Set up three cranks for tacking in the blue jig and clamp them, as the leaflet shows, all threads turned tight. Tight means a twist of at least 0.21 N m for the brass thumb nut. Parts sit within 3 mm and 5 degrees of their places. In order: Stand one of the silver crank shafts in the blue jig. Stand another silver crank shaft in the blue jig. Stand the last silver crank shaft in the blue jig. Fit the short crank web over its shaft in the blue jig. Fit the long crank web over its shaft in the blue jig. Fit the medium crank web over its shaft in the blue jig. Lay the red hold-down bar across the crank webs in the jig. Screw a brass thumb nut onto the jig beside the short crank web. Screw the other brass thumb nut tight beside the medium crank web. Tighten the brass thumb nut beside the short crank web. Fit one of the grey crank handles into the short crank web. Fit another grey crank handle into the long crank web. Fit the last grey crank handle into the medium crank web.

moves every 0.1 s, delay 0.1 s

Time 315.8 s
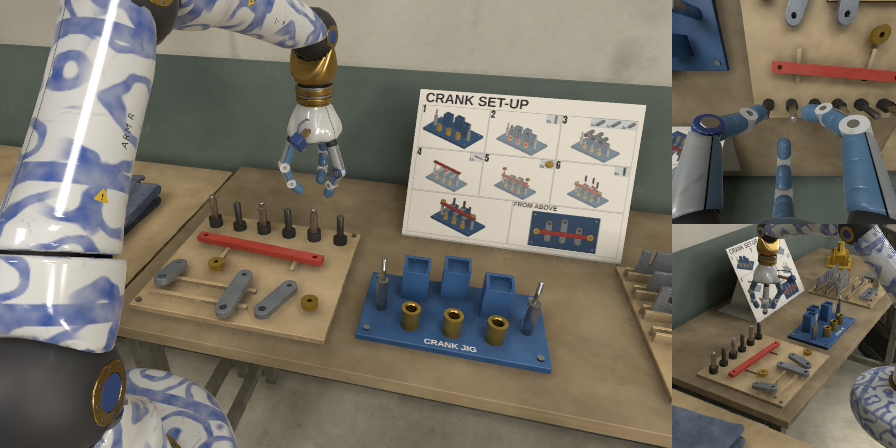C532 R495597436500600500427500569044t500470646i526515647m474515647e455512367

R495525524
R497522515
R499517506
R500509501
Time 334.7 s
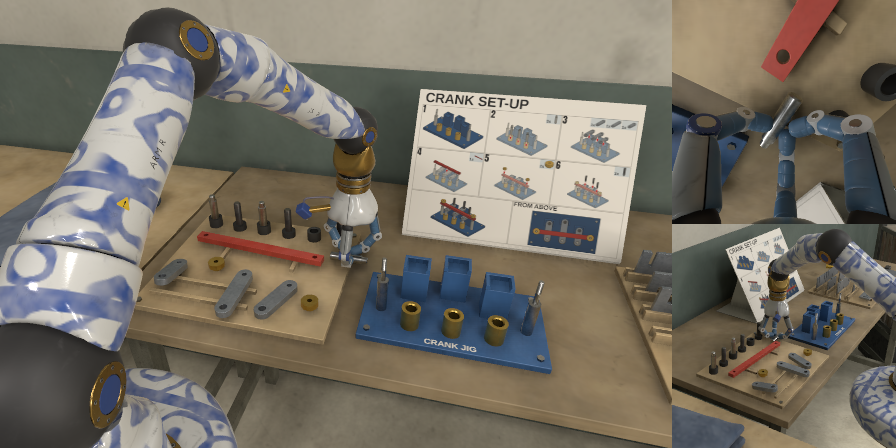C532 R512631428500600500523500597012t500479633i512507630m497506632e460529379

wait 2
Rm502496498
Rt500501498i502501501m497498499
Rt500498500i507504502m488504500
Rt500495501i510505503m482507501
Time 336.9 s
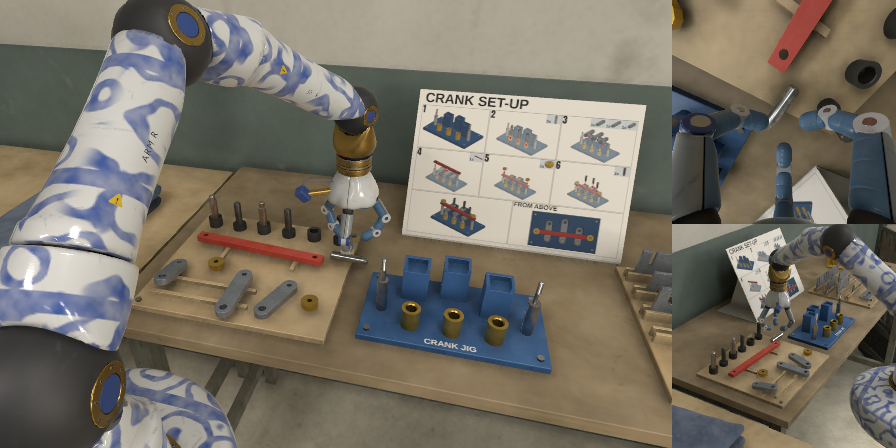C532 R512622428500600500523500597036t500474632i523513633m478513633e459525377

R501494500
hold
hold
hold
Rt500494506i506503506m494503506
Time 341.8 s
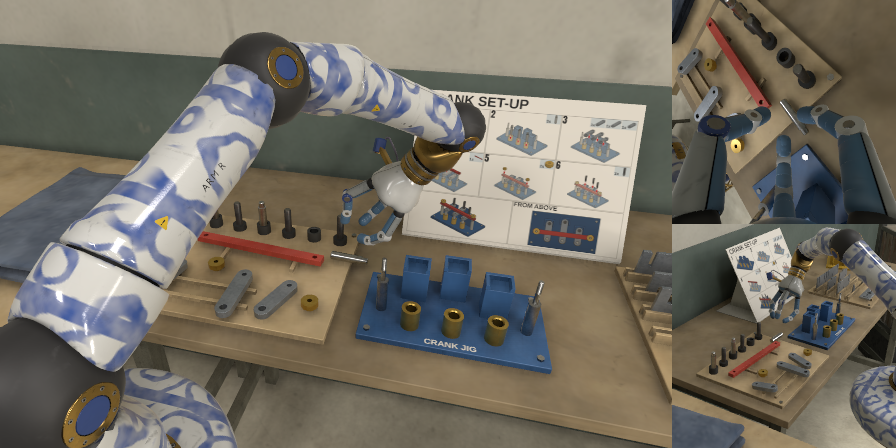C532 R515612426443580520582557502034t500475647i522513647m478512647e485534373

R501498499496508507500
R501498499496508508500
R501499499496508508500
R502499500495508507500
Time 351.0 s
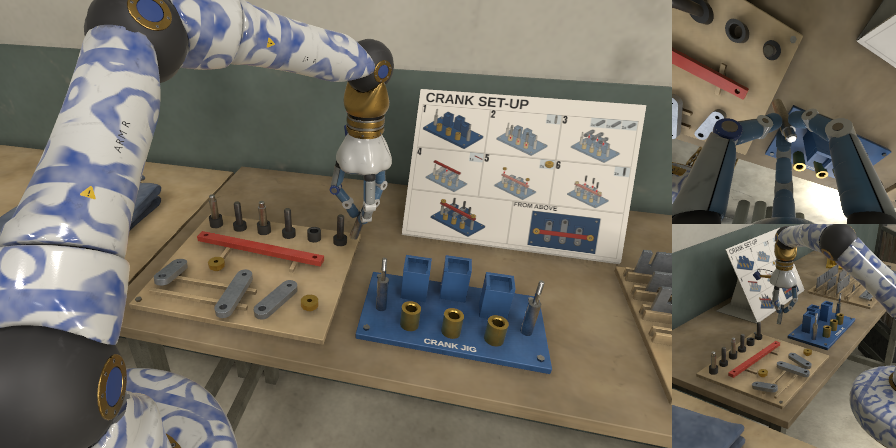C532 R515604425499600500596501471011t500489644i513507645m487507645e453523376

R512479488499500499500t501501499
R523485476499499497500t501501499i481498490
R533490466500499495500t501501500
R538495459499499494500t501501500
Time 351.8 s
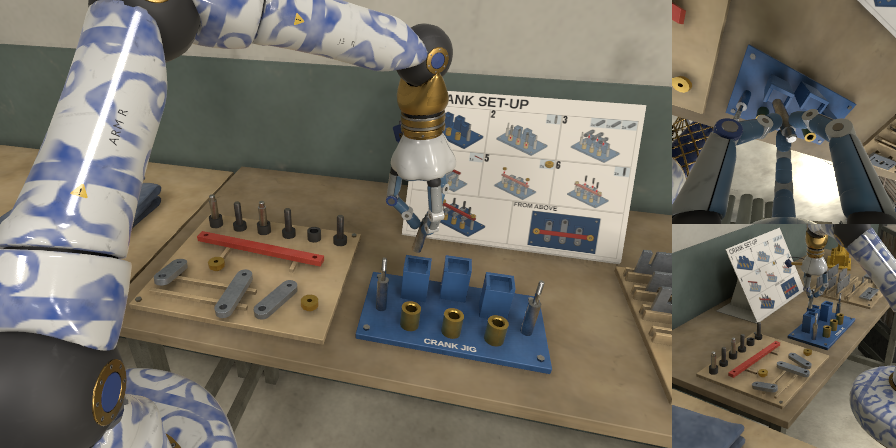C532 R540596401513599500596488474011t500489644i512508645m487507645e459516370

R539502459498498491500t501501500
R538507460499499492500t501501500
R535513464499499494500t501501499
R526521472499499496500t501501499
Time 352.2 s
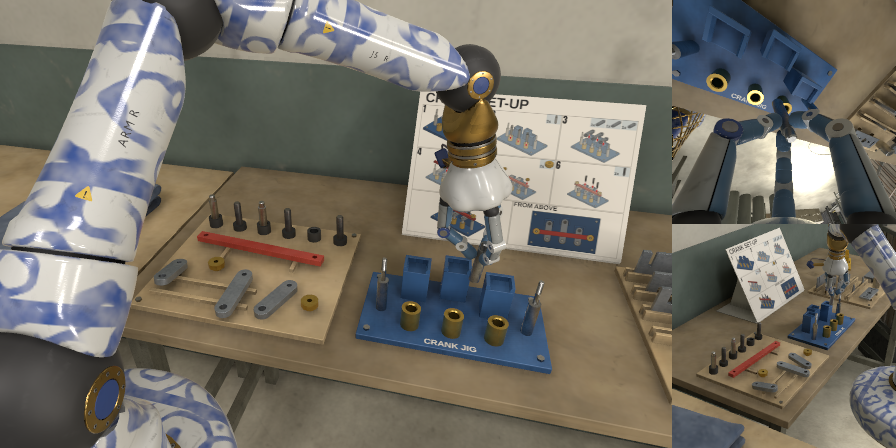C532 R558598384524597499594477476011t500489645i512508645m487507645e466514366

R517524482499499497500t501501499
R508521491500500498500t501501500
R502515498t501500500e503507505
R500507500t501501500
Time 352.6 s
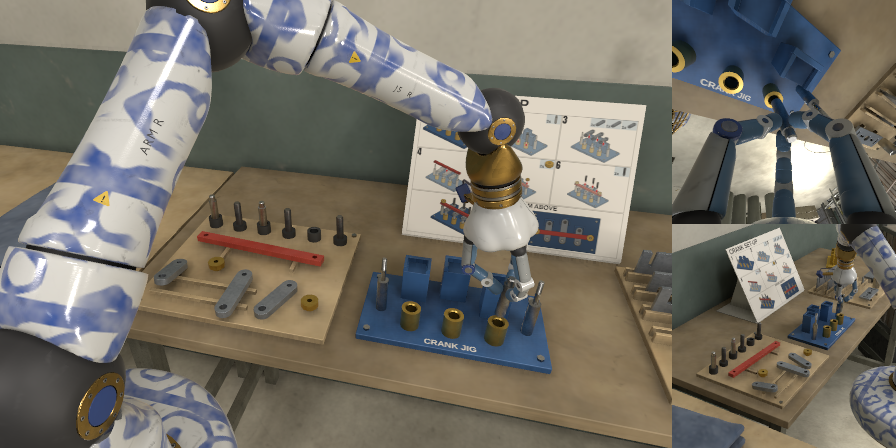C532 R565607378527596499594474477011t500489644i512508645m487507645e473517367

Rt501501500
Rt501501500
Rt501501500
Rt501501499
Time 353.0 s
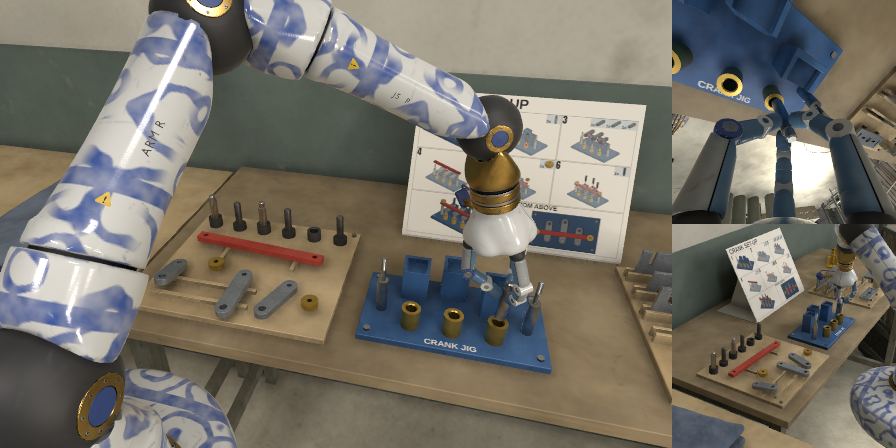C532 R565609378527596499594473477011t500489645i512508645m487507645e473518368

Rt501501499
Rt501500499
R500500499t501500500
R500501498t501501500
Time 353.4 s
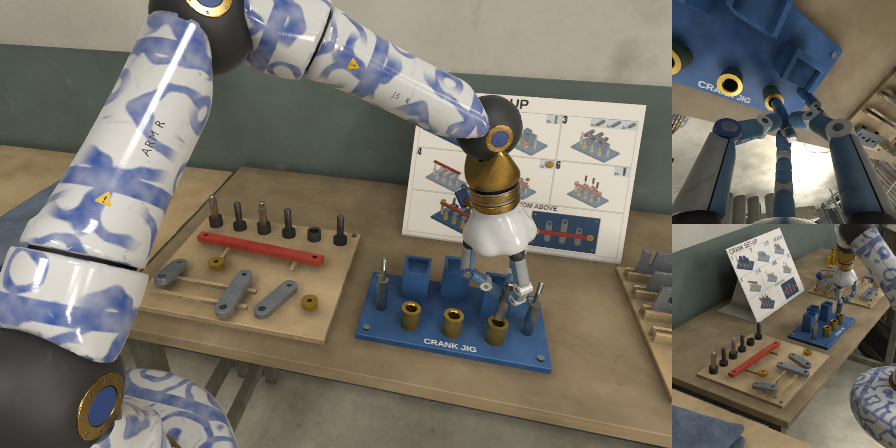C532 R565609378527596499594473477011t500488644i512508645m487507645e473518368

R499502498t501501500
R499502498t501501500
R500503499t501501500
R500504499t501501500
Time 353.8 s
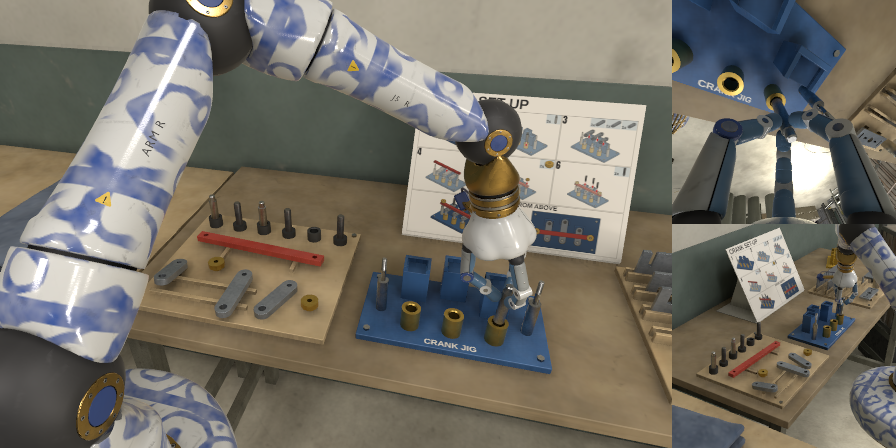C532 R565610377527596499594473477011t500489645i512508645m487507645e473518367

R500504500t501501499m518497490
R499504500t501501499
R500505500t501501500
R500505500t501501500
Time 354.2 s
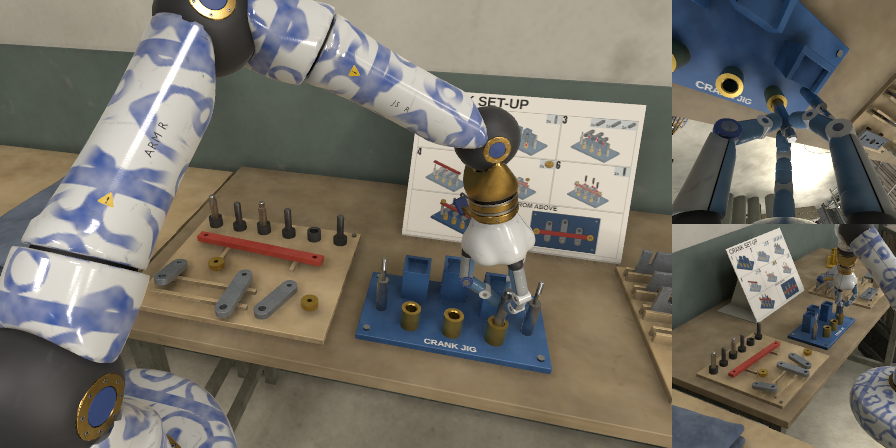C532 R565612377527596499594473477011t500489644i512508645m487507645e473519368

R500505501t501501500
R499505500t501501500
R500505500t501501500
R500505500t501501500
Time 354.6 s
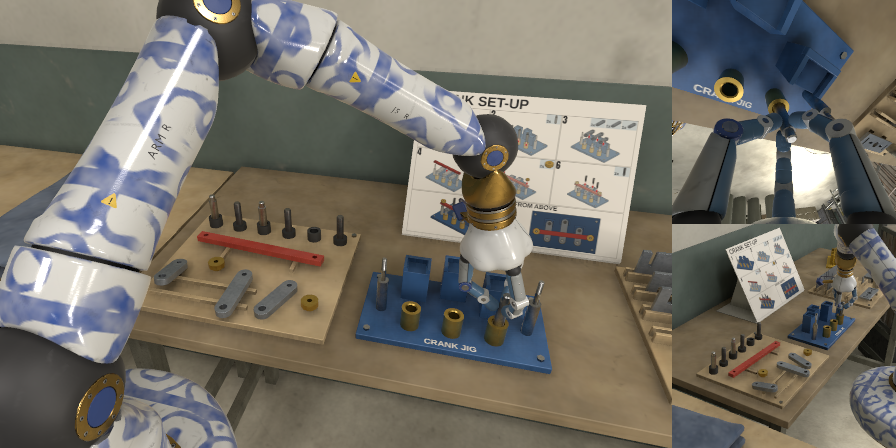C532 R564614377527596499594473477011t500489645i512508645m487507645e474520368

R500505500t501501499m518497491
R500505499t501501499
R500506499t501501499
R500506500t501501499
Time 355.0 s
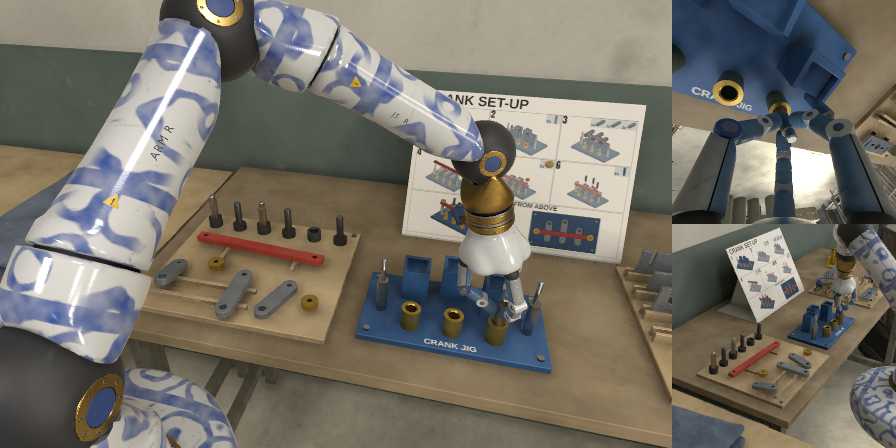C532 R564616377527596499594473477011t500489644i512508645m487507645e474520369

R500498500t501501500
Rt501501500
Rt501501500
Rt501501499
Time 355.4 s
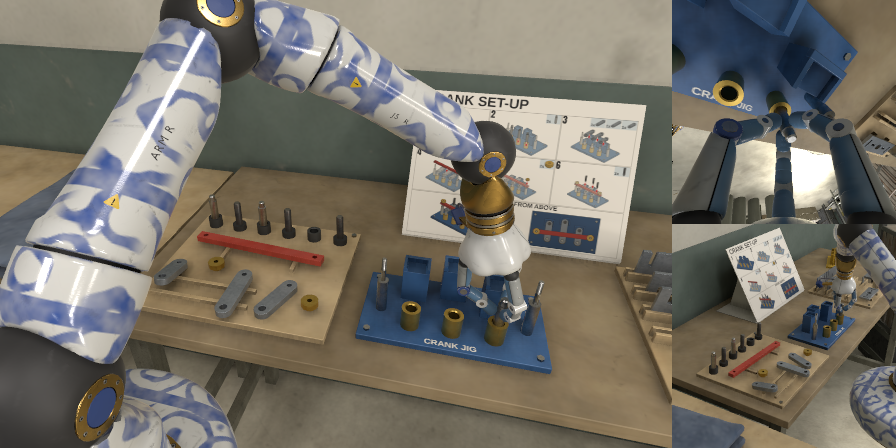C532 R564616377527596499594473477011t500488645i512508645m487507645e474520369

Rt501501499
Rt501501499
Rt501501500
R500500499t501501500
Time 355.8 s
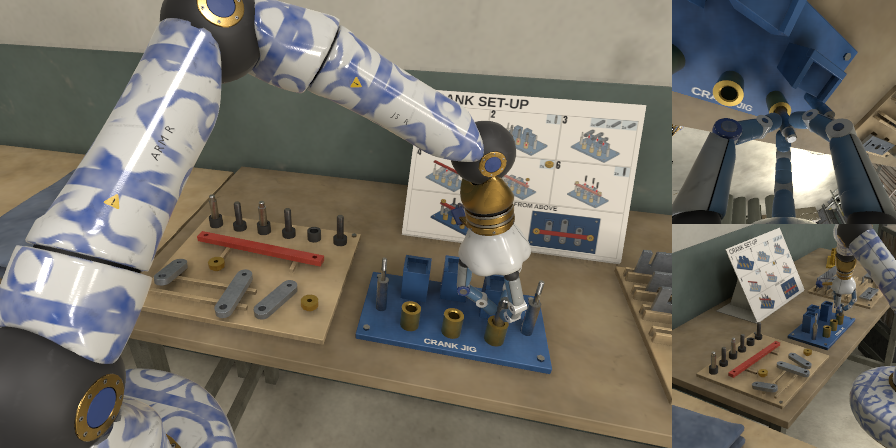C532 R564616377527596499594473477011t500488644i512508645m487507645e474520369

R500502499t501501500
R500504499t501501500
R500505499t501501499
R501505500t501501499
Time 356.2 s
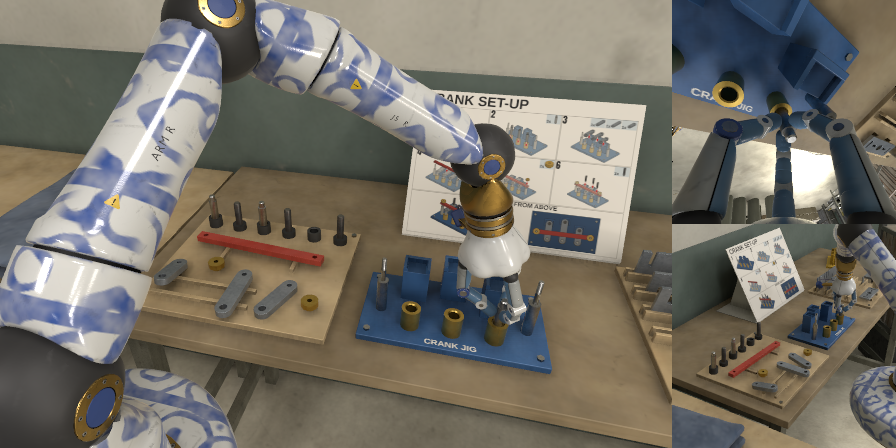C532 R564617377527596499594473477011t500488645i512508645m487507645e475520369

R501505500t501501499
R500505499t501501500
R500505499t501501500
R500504499t501501499
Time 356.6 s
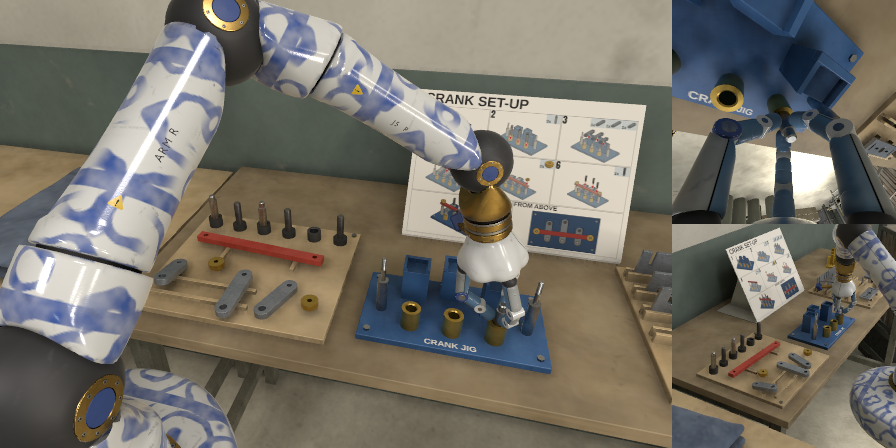C532 R564619377527596499594473477011t500488645i513508645m487506645e475521369

Rt501501500i481497491
R501499500t501501500m517498492
Rt501501500
Rt501502499
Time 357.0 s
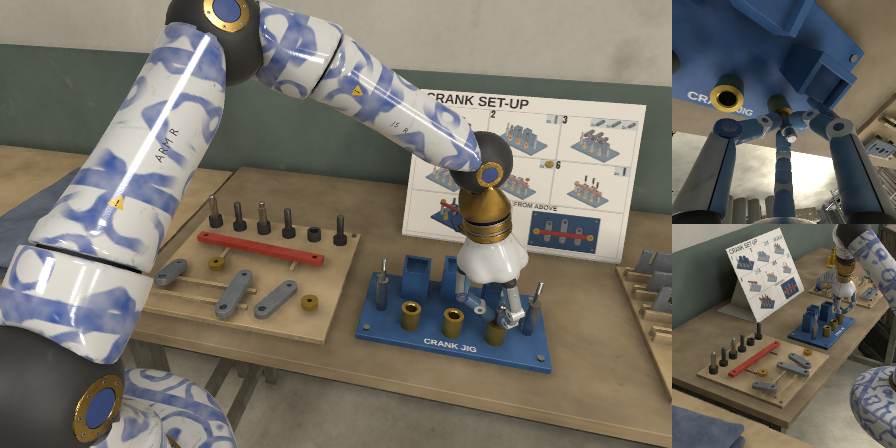C532 R564619377527596499594473477011t500488645i513508645m488506645e475521369

R500500499t501502499
Rt501502499i481496490
Rt501502499
Rt501501499i483495490m516496492
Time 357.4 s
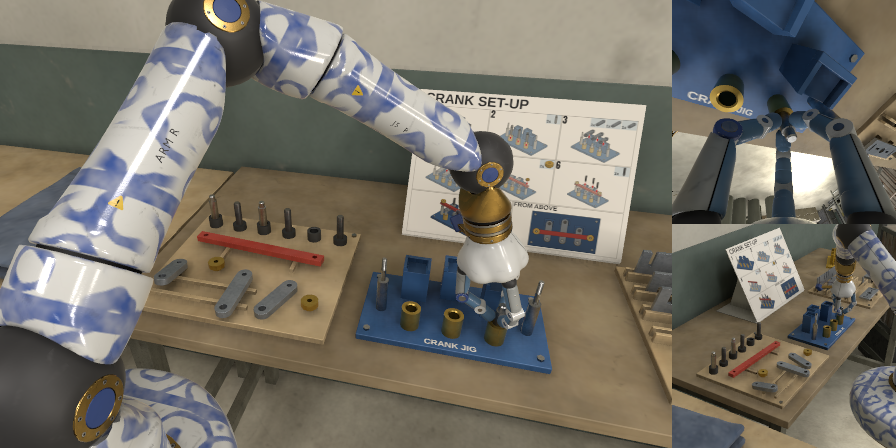C532 R564619377527596499594473477011t500488645i513508645m488506645e475521369

Rt501501500i491498496m508499497
Rt500500501i500501500m500501500
Rt500499500i501501500m499501500
Rt500498500i501501500m499501500
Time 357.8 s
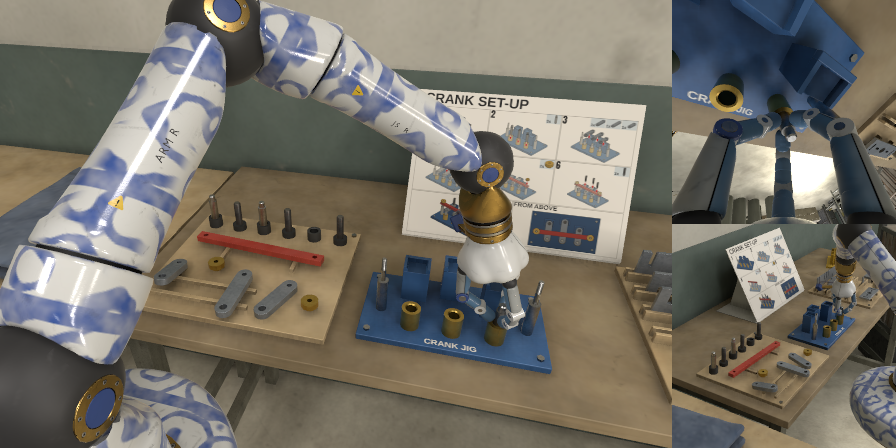C532 R564619377527596499594473477013t500488645i514508646m487506645e475521369

Rt500497500i501501500m498502500
Rt500497500i502502500m497502500
Rt500497500
Rm499501500
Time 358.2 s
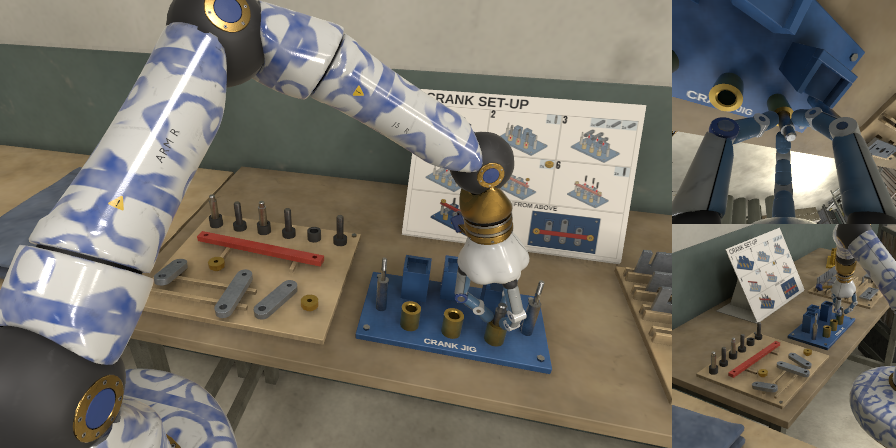C532 R564619377527596499594473477019t500484645i516509646m484508645e475521369

Rt500496501m499501501
R500500500t500496501i501501501m498502501
Ri502501501m498502501
Rt500498501m498502501
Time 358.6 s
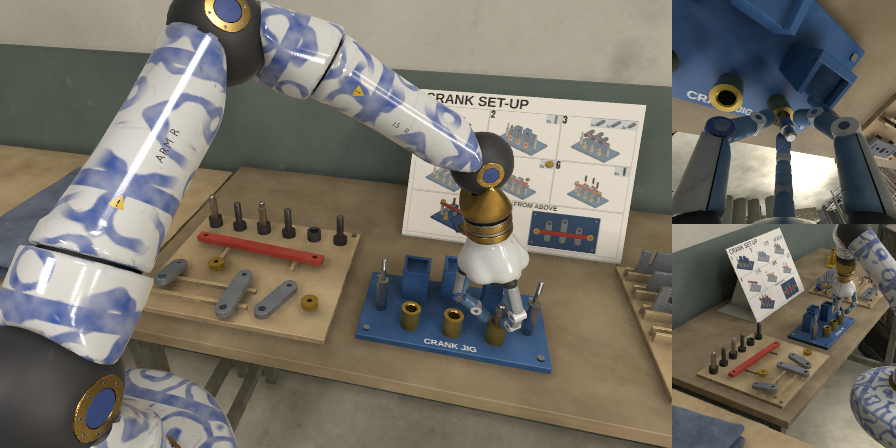C532 R564619377527596499594473477024t500480646i518510646m483509646e475521369

hold
Rt500499500
R500498500t500497500i502501500m497502500
R500491500t500491500i507504500m493504500
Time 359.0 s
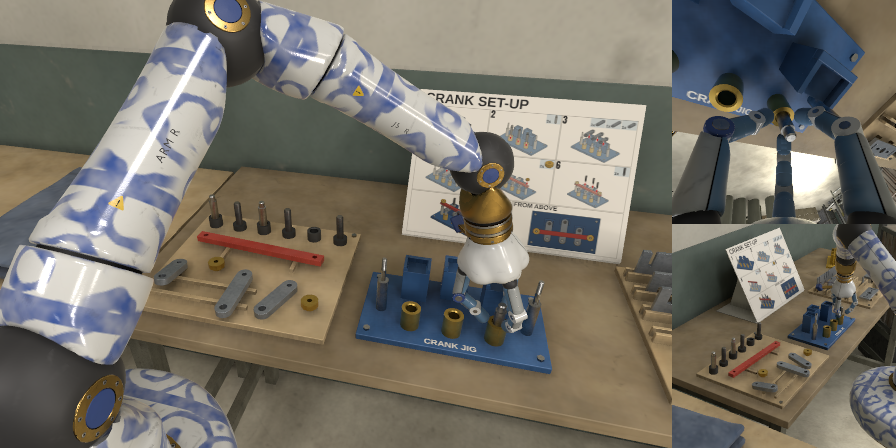C532 R564619377527596499594473477027t500478647i519511647m481511646e475521369

R500482500t500492500
R500478500
R500477500
R497474503
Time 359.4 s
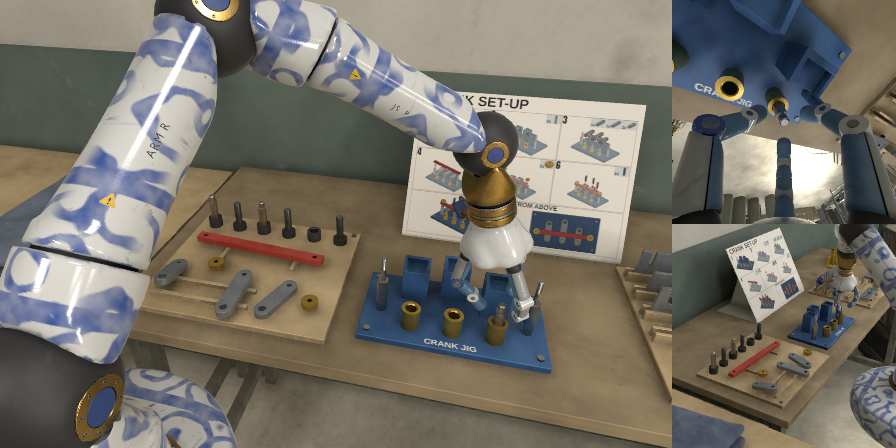C532 R564612377527596499594473477043t500470647i525515647m475514646e474519368

R491471507499498500500
R477474519499490499500
R462481530499481499500
R454488536498472498500
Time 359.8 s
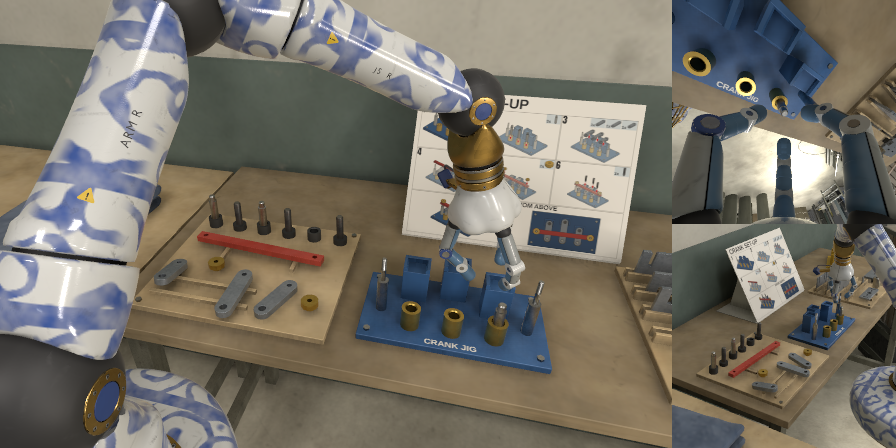C532 R557601383528596501595472487043t500470647i526515647m474515646e467513365

R452495537497467498500e469482486
R453499537496463498500e475485485
R454500537496460499500e483486484
R456500535495459499500
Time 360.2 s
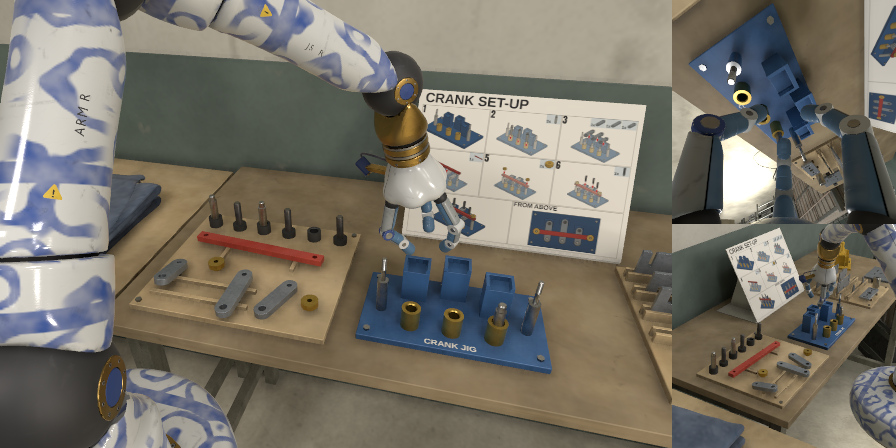C532 R536599398529595511588469536043t500470647i526515647m474515646e454505358

R458500534495460499500
R460499533495460500500
R460499533494460501500
R461499533493459501500
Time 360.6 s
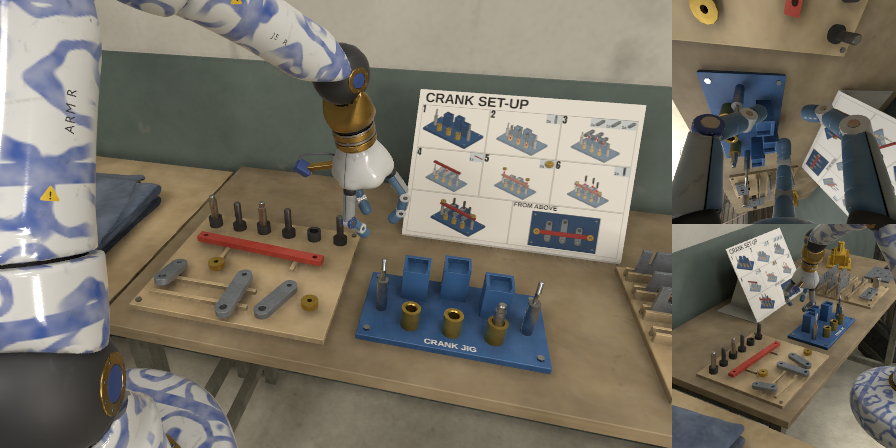C532 R518598412521596518551473582043t500470647i526515647m474515646e450501352

R460499533493459501500
R460499533493460501500
R459500535492460501500
R457500537491461502500e497515521
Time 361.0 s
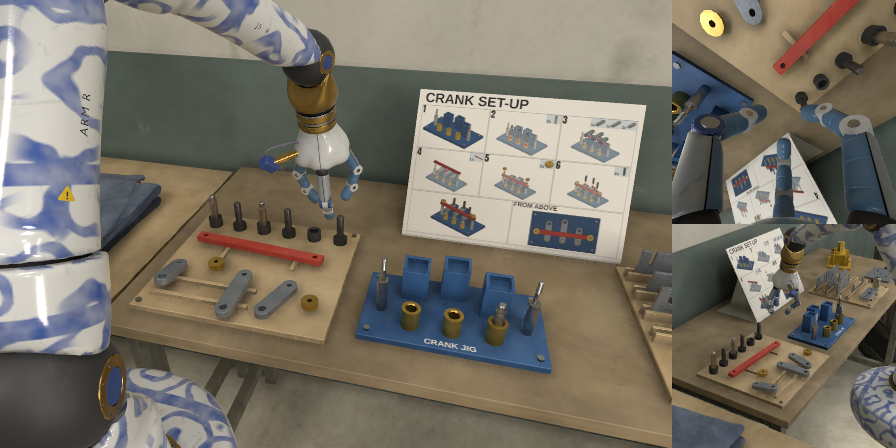C532 R499598426510598517494484598043t500470647i526515647m474515646e451502354

R455500538491462502500e496519525
R453502539491464503500e496523528
R454505539492468503500
R460513534494476502500
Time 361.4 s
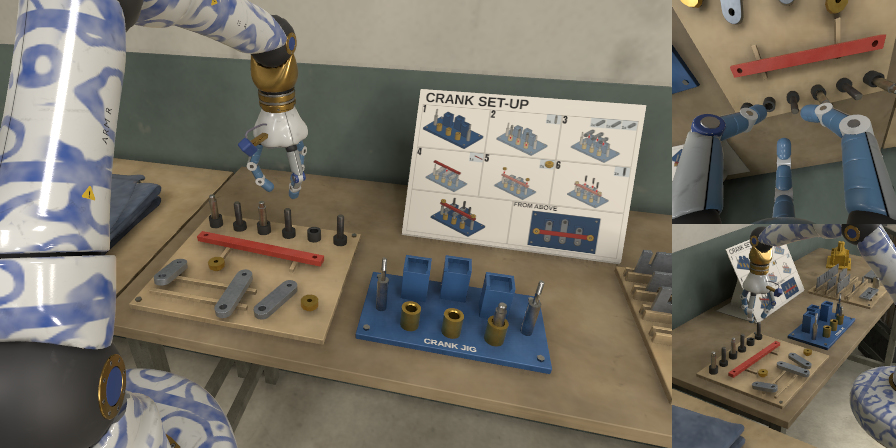C532 R479599442501600505443496582043t500470647i526515647m474515646e449510364

R469520526496483501500
R482521515498491501500
R493518506
R498510501
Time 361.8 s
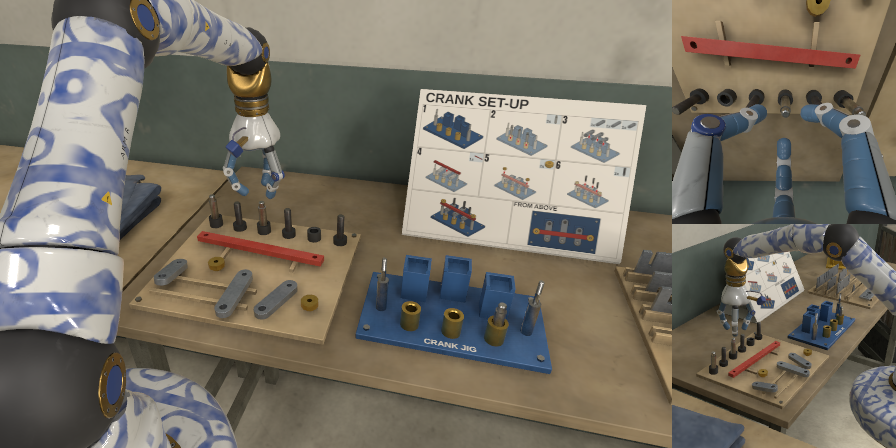C532 R467607451500600499426500568043t500470647i526515647m474515646e447521375

hold
hold
hold
hold
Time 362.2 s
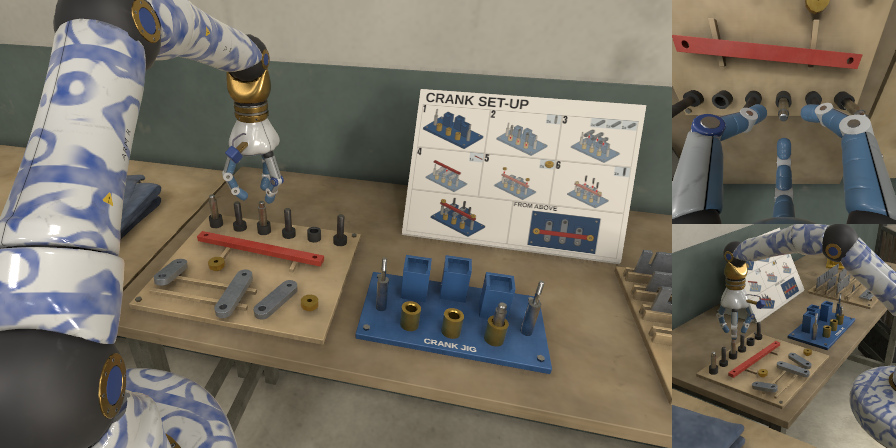C532 R466608451500600500427500568043t500470647i526515647m474515646e447522375

hold
hold
hold
hold
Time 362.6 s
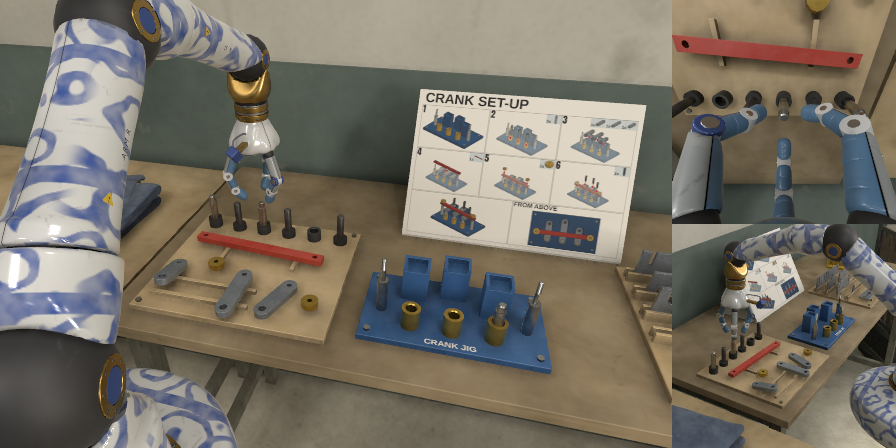C532 R467608451500600500427500568043t500470647i526515647m474515646e447522375

hold
hold
hold
hold
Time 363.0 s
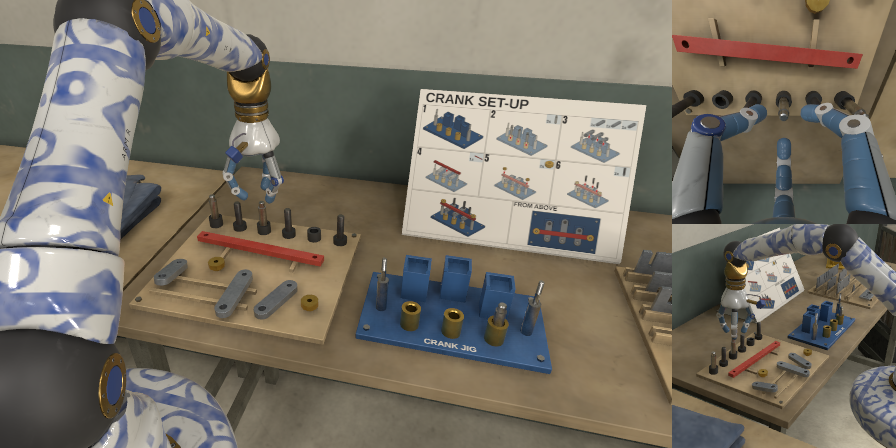C532 R467608451500600500427500568043t500470647i526515647m474515646e447522375

R501507502t500505500i496497500m504498500
R502515504500501500500t500511500i491495500m509495500
R502519503t500512500i490494500m510494500
R500518501t500512500i489494500m510494500
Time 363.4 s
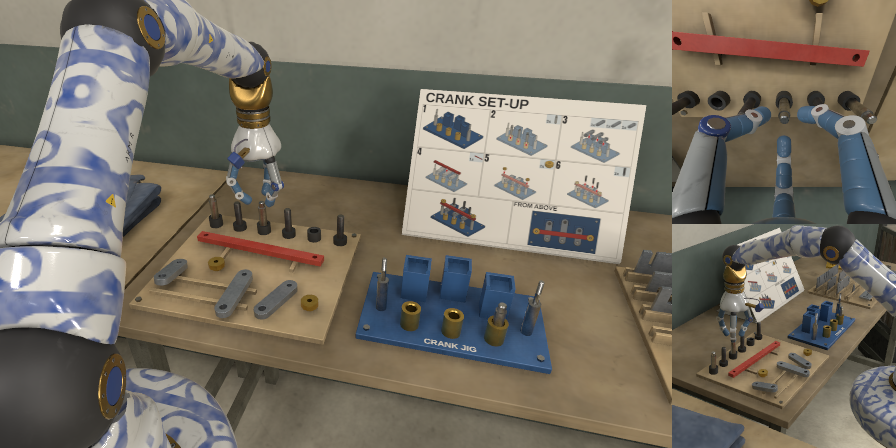C532 R467613452500600500427500569031t500477647i520512647m480512647e447523377

R500514500t500502499i496498499m503498499
R500510499t500507497i491495496m508495496
R500505500t500503500i497498500m503498500
Rt500503499i496497498m504498498
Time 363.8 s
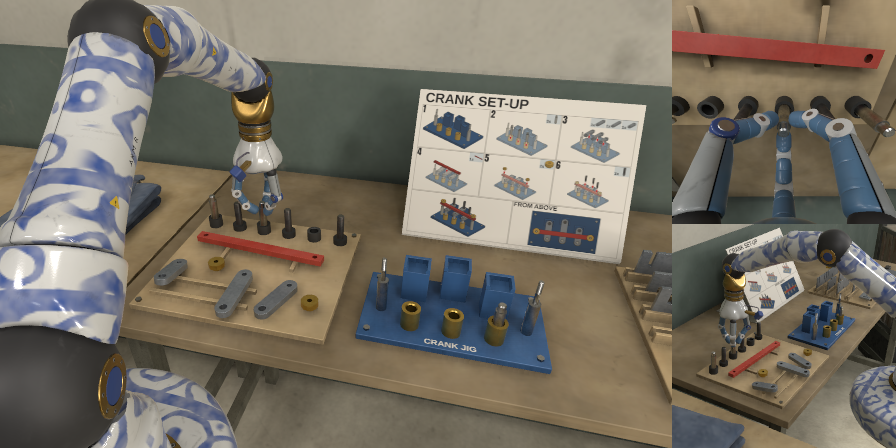C532 R467618452499600500427500569013t500486645i512507645m487507645e447526378

R500501500t500507497i490494495m509495495
Rt500511494i485491490m515492491
Ri486492491m514492492
hold
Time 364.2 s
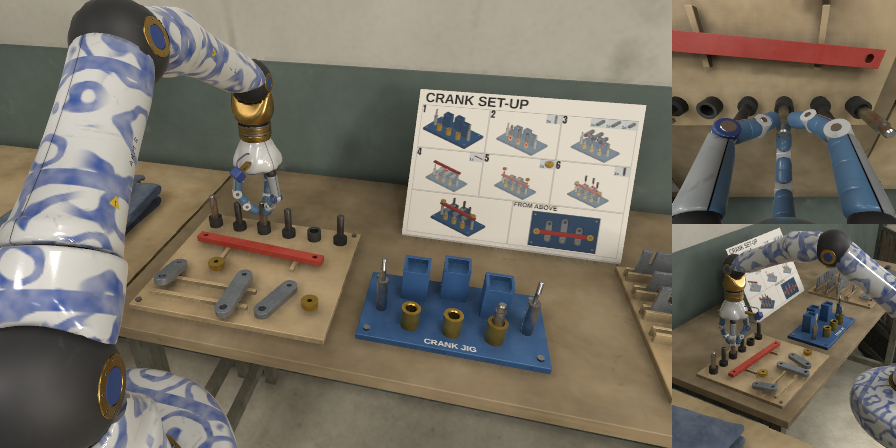C532 R467618452500600500427500569011t500487645i511506645m488507645e447526379

Ri486493492
hold
hold
R500491500
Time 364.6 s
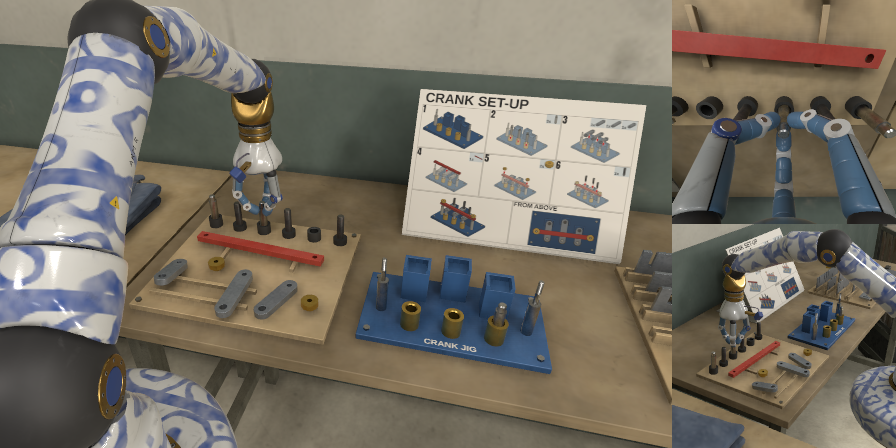C532 R467618452500600500427500569010t500487645i511506645m488507645e447526379

R500482500
R500477500
R500477499
R502475499
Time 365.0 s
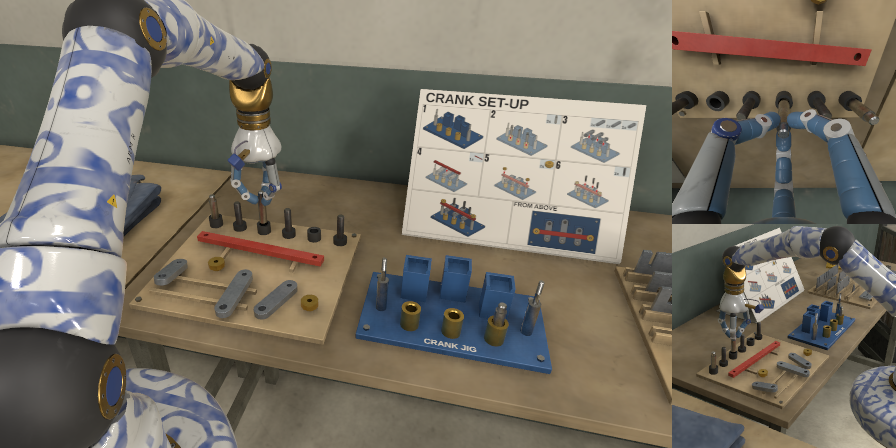C532 R467611452500600500427500569010t500487645i511506645m488507645e447524377

R505473496
R516473485
R529474473e506478480
R538482465500500500500
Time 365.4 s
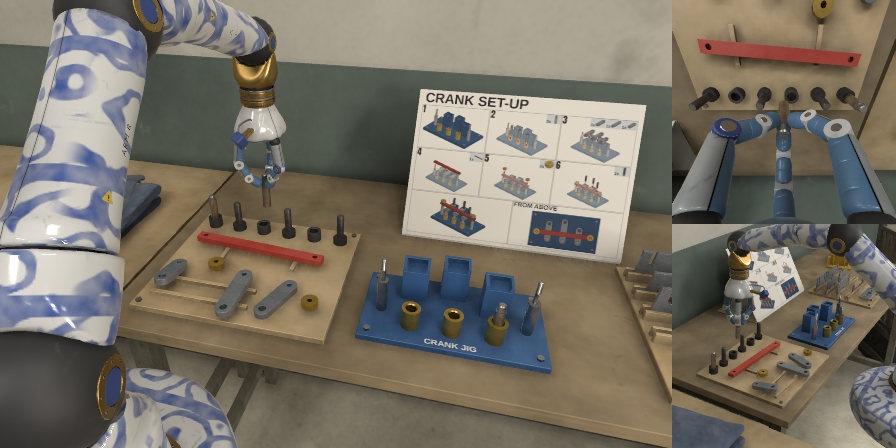C532 R472600448500600500427500569010t500487645i511506645m488507645e449519373

R542491461
R544497459
R544499459
R543500460
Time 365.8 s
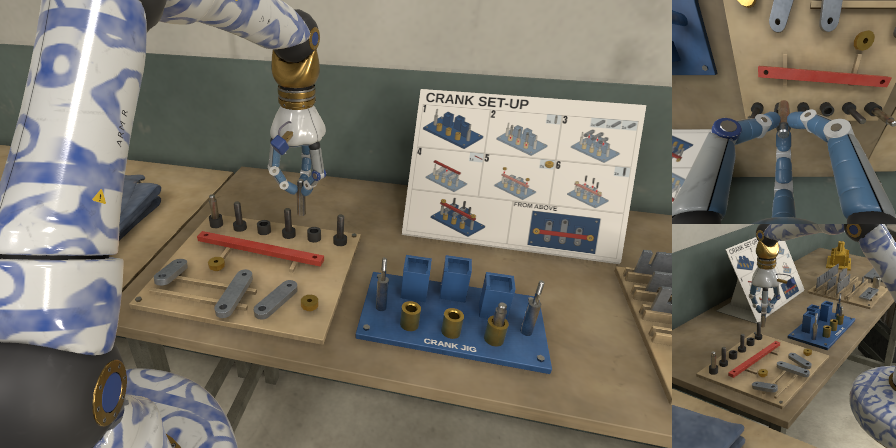C532 R491596432500600501427499569010t500487645i511506645m488507645e454509363

R544500460
R544499459
R544499459
R543500459500499500500
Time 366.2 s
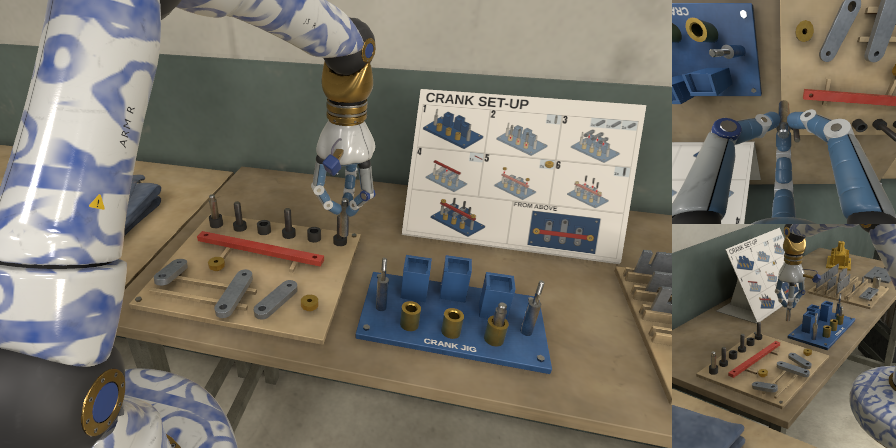C532 R510596415500600501427499569010t500487645i511506645m488507645e462505356

R543500459e516499491
R544500460
R544500461
R544503460
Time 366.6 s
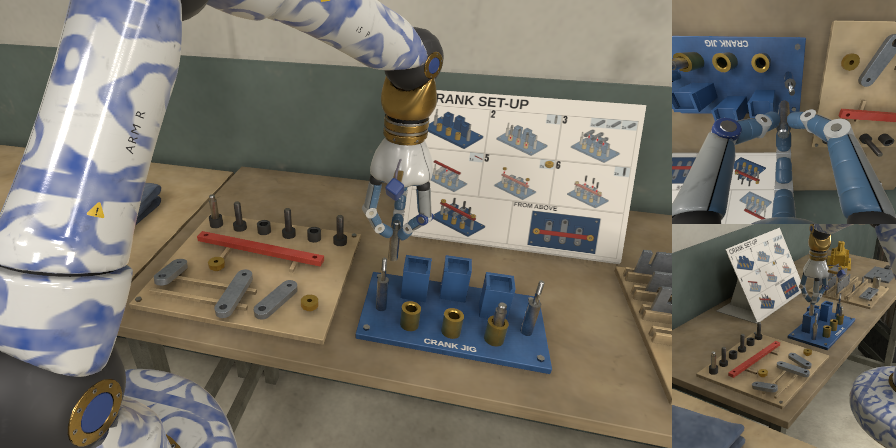C532 R530597398499600501427499568010t500487645i511506645m488507645e469504351

R542507461
R535514467
R527519475
R515520486
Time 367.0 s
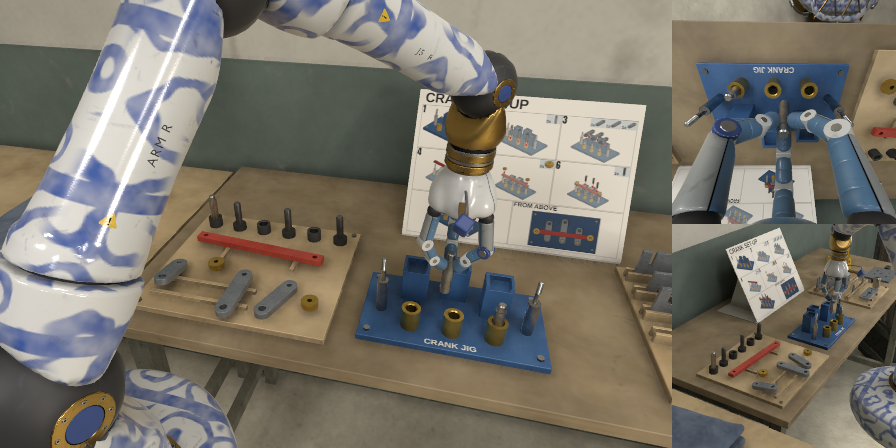C532 R547601383499600500427499568010t500487645i511506645m488507645e479506349

R506517494
R501510499
hold
hold
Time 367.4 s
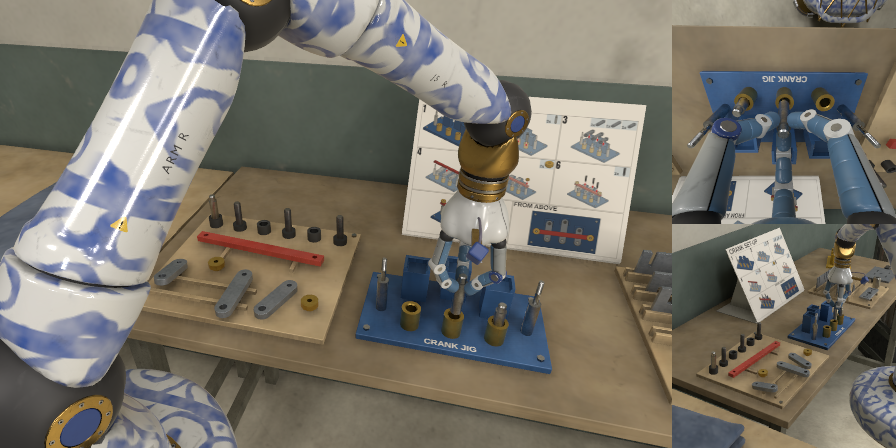C532 R550607381500600500427499568010t500487645i511506645m488507645e484509350

hold
hold
R500501500
R499502500
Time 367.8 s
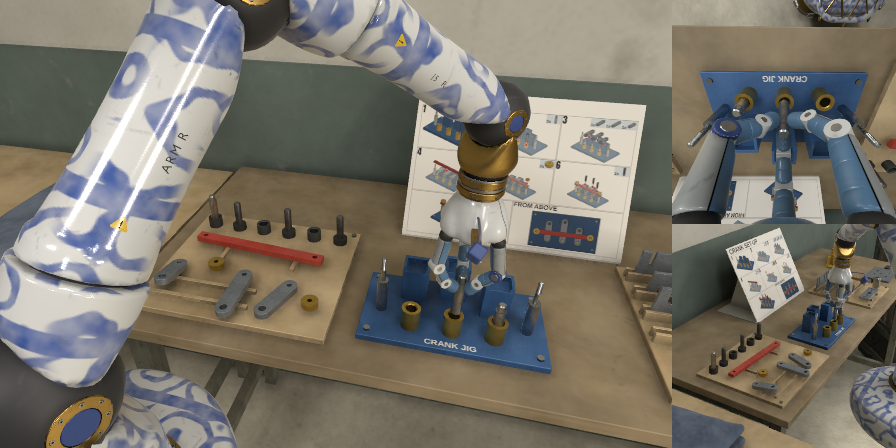C532 R550607381500600500427500568010t500487645i511506645m488507645e483509350

R499503500
R499503500
R500504500
R500505500
